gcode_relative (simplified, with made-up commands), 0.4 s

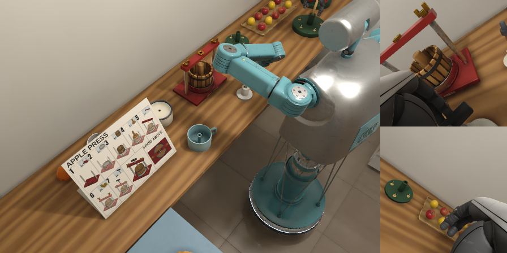R 450 -338 314, 0 0 -100, 100 -1 0, 70, tips 15 4 124, 21 89 125, 4 89 125. L 416 97 130, 0 0 -100, -81 -58 0, 10, tips 15 -32 124, 21 -57 125, 4 -56 126. Base. Camera -332 970 1221, 49 -34 -80, -59 -81 -2

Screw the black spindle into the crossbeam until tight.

T2 G91 G1 X10.9 Y8.0 Z69.0 A0.0 B-0.1 C-1.0 S0.0
